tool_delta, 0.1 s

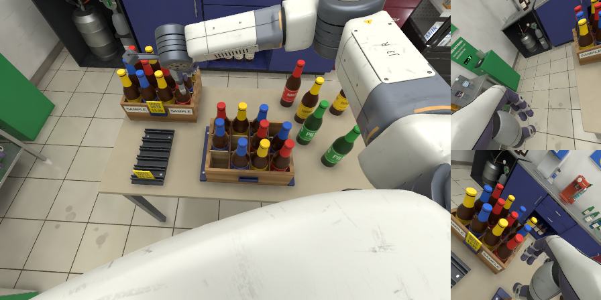R -132 467 501, 0 100 1, -12 -1 99, 41, tips 15 19 124, 23 75 126, 7 75 125, -10 40 66, -21 39 60. L -531 433 218, 0 100 0, 51 0 -86, 13, tips 15 -33 125, 24 -61 126, 7 -61 126, -10 -40 66, -21 -39 59. Base. Head -20 61. Camera 745, 0 87 49, 100 0 0

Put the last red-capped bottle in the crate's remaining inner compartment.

R493502500500500499500t500500500i500500500m500499500r500500499l500500500 L500500499t500499500i500501500m500500500l500500500
